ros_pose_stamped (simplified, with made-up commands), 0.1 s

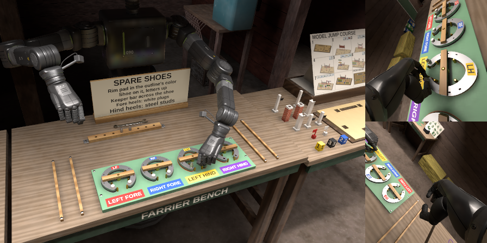R 524 -357 301, 0 1 -100, 94 35 0, 10, tips 17 29 106, 17 65 108, 7 43 74, -10 40 66, -22 39 59. L 615 116 37, 0 0 -100, -51 86 0, 3, tips 17 -34 106, 19 -58 108, 6 -45 63, -10 -43 56, -22 -42 51. Base. Camera 1396 -404 920, -72 37 -59, 40 91 7
right_pose: {position: {x: 0.5242, y: -0.3574, z: 0.3013}, orientation: {x: -0.572, y: -0.820, z: -0.003, w: 0.003}}
right_gripper: {position: 0.0097}
right_thumb: {thumb_x: 0.0173, thumb_y: 0.0294, thumb_z: 0.1059}
right_index: {index_x: 0.0174, index_y: 0.0649, index_z: 0.1079}
right_middle: {middle_x: 0.0065, middle_y: 0.0432, middle_z: 0.0741}
right_ring: {ring_x: -0.0098, ring_y: 0.0405, ring_z: 0.0659}
right_little: {little_x: -0.0216, little_y: 0.0395, little_z: 0.0594}
left_pose: {position: {x: 0.6146, y: 0.1157, z: 0.0374}, orientation: {x: -0.262, y: 0.965, z: 0.002, w: 0.002}}
left_gripper: {position: 0.0025}
left_thumb: {thumb_x: 0.0172, thumb_y: -0.0339, thumb_z: 0.1063}
left_index: {index_x: 0.0191, index_y: -0.0575, index_z: 0.1080}
left_middle: {middle_x: 0.0064, middle_y: -0.0452, middle_z: 0.0628}
left_ring: {ring_x: -0.0098, ring_y: -0.0430, ring_z: 0.0556}
left_little: {little_x: -0.0217, little_y: -0.0416, little_z: 0.0511}
base: {forward: 0.0000, left: 0.0000, turn_left: 0.000}

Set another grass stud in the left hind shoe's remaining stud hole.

right_pose: {position: {x: 0.5241, y: -0.3571, z: 0.3012}, orientation: {x: -0.572, y: -0.820, z: -0.003, w: 0.003}}
right_thumb: {thumb_x: 0.0173, thumb_y: 0.0295, thumb_z: 0.1061}
right_index: {index_x: 0.0173, index_y: 0.0648, index_z: 0.1080}
right_middle: {middle_x: 0.0065, middle_y: 0.0433, middle_z: 0.0743}
right_ring: {ring_x: -0.0098, ring_y: 0.0405, ring_z: 0.0657}
right_little: {little_x: -0.0215, little_y: 0.0395, little_z: 0.0595}
left_pose: {position: {x: 0.6171, y: 0.1166, z: 0.0382}, orientation: {x: -0.262, y: 0.965, z: 0.002, w: 0.002}}
left_gripper: {position: 0.0000}
left_thumb: {thumb_x: 0.0170, thumb_y: -0.0408, thumb_z: 0.1033}
left_index: {index_x: 0.0203, index_y: -0.0496, index_z: 0.1030}
left_middle: {middle_x: 0.0064, middle_y: -0.0444, middle_z: 0.0625}
left_ring: {ring_x: -0.0100, ring_y: -0.0424, ring_z: 0.0559}
left_little: {little_x: -0.0210, little_y: -0.0407, little_z: 0.0518}
